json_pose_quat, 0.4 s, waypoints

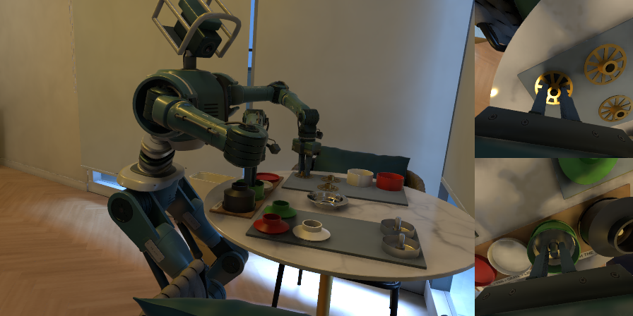R 267 -62 796, -2 0 -100, -17 -99 0, 21. L 398 245 778, 0 0 -100, 77 -64 0, 23. Base. Camera 556 -1164 1159, -28 93 -24, 95 30 4
{"right": {"position": [0.267, -0.062, 0.796], "rotation": [0.001, 0.996, -0.086, -0.008], "gripper": 0.021}, "left": {"position": [0.398, 0.245, 0.778], "rotation": [0.001, -0.906, -0.423, -0.002], "gripper": 0.023}, "base": [0.000, 0.000, 0.000]}

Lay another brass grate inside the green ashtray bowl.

{"right": {"position": [0.267, -0.063, 0.805], "rotation": [0.001, 0.996, -0.086, -0.007], "gripper": 0.026}, "left": {"position": [0.381, 0.200, 0.825], "rotation": [0.000, -0.906, -0.423, -0.003], "gripper": 0.018}}
